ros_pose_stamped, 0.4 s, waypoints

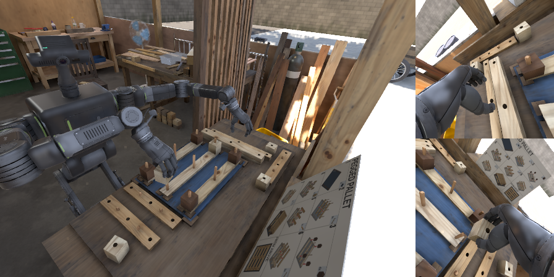R 505 69 200, 1 0 -100, 96 29 0, 45, tips 14 17 124, 21 77 125, 4 77 125, -13 77 121, -28 73 109. L 544 567 135, 0 1 -100, -97 -26 0, 61, tips 15 -9 125, 21 -85 125, 4 -85 125, -13 -85 121, -28 -87 109. Base. Camera 944 -272 726, -48 66 -58, 78 62 5
right_pose: {position: {x: 0.5054, y: 0.0693, z: 0.1996}, orientation: {x: 0.595, y: 0.804, z: 0.001, w: 0.003}}
right_gripper: {position: 0.0446}
right_thumb: {thumb_x: 0.0145, thumb_y: 0.0173, thumb_z: 0.1242}
right_index: {index_x: 0.0208, index_y: 0.0768, index_z: 0.1253}
right_middle: {middle_x: 0.0036, middle_y: 0.0770, middle_z: 0.1251}
right_ring: {ring_x: -0.0126, ring_y: 0.0771, ring_z: 0.1213}
right_little: {little_x: -0.0277, little_y: 0.0734, little_z: 0.1094}
left_pose: {position: {x: 0.5440, y: 0.5667, z: 0.1347}, orientation: {x: -0.794, y: 0.608, z: 0.004, w: 0.002}}
left_gripper: {position: 0.0606}
left_thumb: {thumb_x: 0.0151, thumb_y: -0.0091, thumb_z: 0.1245}
left_index: {index_x: 0.0208, index_y: -0.0849, index_z: 0.1254}
left_middle: {middle_x: 0.0041, middle_y: -0.0847, middle_z: 0.1252}
left_ring: {ring_x: -0.0127, ring_y: -0.0855, ring_z: 0.1214}
left_little: {little_x: -0.0278, little_y: -0.0873, little_z: 0.1093}
base: {forward: 0.0000, left: 0.0000, turn_left: 0.000}

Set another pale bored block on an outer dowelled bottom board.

right_pose: {position: {x: 0.4635, y: 0.1425, z: 0.2184}, orientation: {x: 0.553, y: 0.833, z: -0.002, w: 0.002}}
right_gripper: {position: 0.0294}
right_thumb: {thumb_x: 0.0165, thumb_y: 0.0403, thumb_z: 0.1192}
right_index: {index_x: 0.0208, index_y: 0.0648, index_z: 0.1234}
right_middle: {middle_x: 0.0038, middle_y: 0.0699, middle_z: 0.1234}
right_ring: {ring_x: -0.0123, ring_y: 0.0745, ring_z: 0.1214}
right_little: {little_x: -0.0280, little_y: 0.0730, little_z: 0.1094}
left_pose: {position: {x: 0.5541, y: 0.5869, z: 0.1336}, orientation: {x: -0.809, y: 0.587, z: 0.002, w: -0.003}}
left_gripper: {position: 0.0608}
left_thumb: {thumb_x: 0.0152, thumb_y: -0.0095, thumb_z: 0.1245}
left_index: {index_x: 0.0207, index_y: -0.0845, index_z: 0.1253}
left_middle: {middle_x: 0.0041, middle_y: -0.0848, middle_z: 0.1251}
left_ring: {ring_x: -0.0127, ring_y: -0.0845, ring_z: 0.1214}
left_little: {little_x: -0.0277, little_y: -0.0873, little_z: 0.1094}
base: {forward: 0.0000, left: 0.0002, turn_left: 0.000}
